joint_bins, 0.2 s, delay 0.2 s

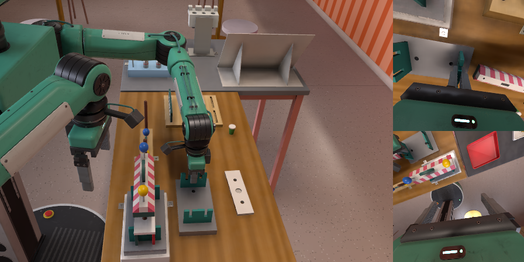R joints 132 62 -99 126 -58 101 -114, 392 -275 357, 0 0 -100, 0 -100 0, 110. L joints 87 15 -98 88 87 -81 -97, 590 -11 62, 0 1 -100, -17 99 1, 6. Torso joints 593. Base. Camera 604 -783 890, -2 77 -63, 99 8 7

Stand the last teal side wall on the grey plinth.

128 128 128 128 128 128 128 255 126 128 127 127 127 129 127 1 128 128 128 128
